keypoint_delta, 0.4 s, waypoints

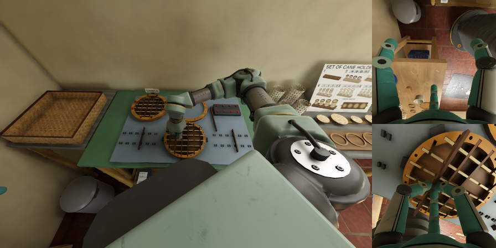R -50 579 367, -5 100 6, 100 5 -3, 1, tips 0 -12 146, 5 3 145, -6 4 145. L -514 329 10, 0 100 0, 86 0 51, 142, tips 0 82 147, 71 -41 147, -71 -41 147. Base. Head -30 53. Camera 645, 0 80 60, 100 0 0

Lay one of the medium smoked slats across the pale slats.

R499503499504499499495499499t500512493i486491490m514491490 L501500500499500500499499500 B500500500
